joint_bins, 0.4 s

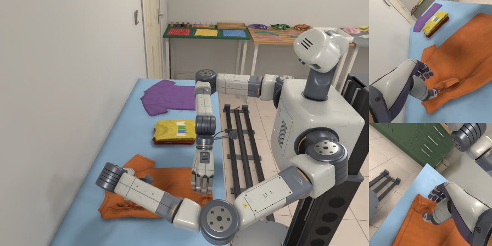R joints 87 19 -94 112 83 -49 4, 385 106 93, 0 0 -100, 0 100 0, 43, tips 15 18 124, 21 76 125, 4 76 125, -13 76 122, -28 78 109. L joints 72 29 -62 57 102 -77 -67, 663 148 82, 4 -6 -100, -5 100 -6, 37, tips 15 -21 124, 21 -73 125, 4 -73 125, -13 -72 122, -28 -74 109. Torso joints 609. Base. Camera 426 797 816, 5 -83 -55, -100 -6 1

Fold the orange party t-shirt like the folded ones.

128 128 128 128 128 128 128 115 128 128 128 128 128 128 128 128 128 128 128 128 128 128 128 106 141 146 135 149 135 108 57 128 123 127 128 133 127 128 130 128 128 130 128 129 130 128 128 128 128 128
